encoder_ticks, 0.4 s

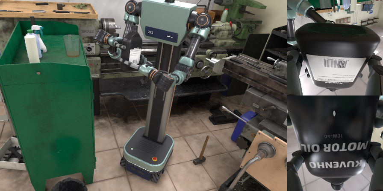R joints 16 2 117 86 -77 -146, 493 -17 1388, 22 97 7, -96 23 -16, 110, tips 0 -64 145, 12 63 147, -12 63 147. L joints 29 -4 79 -79 100 12, 503 -10 1326, -26 -95 18, 96 -23 15, 126, tips 0 75 145, 12 -74 147, -12 -74 147. Torso joints 931. Camera 1430 471 1776, -78 -32 -54, -44 89 10
2228,2070,3379,3029,1171,385,110,0,-64,145,12,63,147,-12,63,147,2377,2008,2952,1153,3187,2187,126,0,75,145,12,-74,147,-12,-74,147,931

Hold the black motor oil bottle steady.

2228,2070,3380,3028,1171,386,95,0,-29,146,12,34,148,-12,34,148,2376,2007,2954,1153,3187,2188,122,0,70,146,12,-69,147,-12,-69,147,931
